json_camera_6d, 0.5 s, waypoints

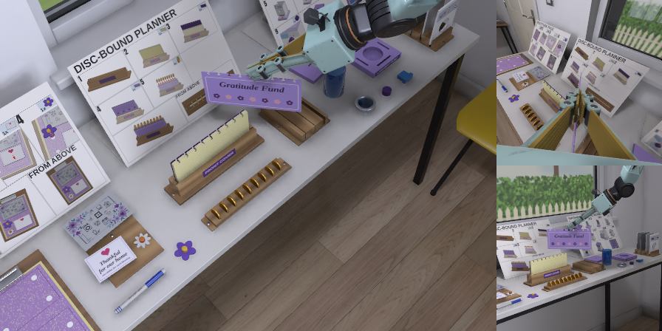R 22 -219 1297, -75 25 61, 19 -80 56, 0. Camera 1186, -6 -59 -80
{"arm": {"position": [0.022, -0.219, 1.297], "rotation": [-0.627, -0.541, -0.560, 0.192, -0.804, 0.562], "gripper": 0.000}}

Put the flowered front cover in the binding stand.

{"arm": {"position": [-0.043, -0.181, 1.274], "rotation": [-0.581, -0.272, -0.767, -0.402, -0.724, 0.560], "gripper": 0.000}}
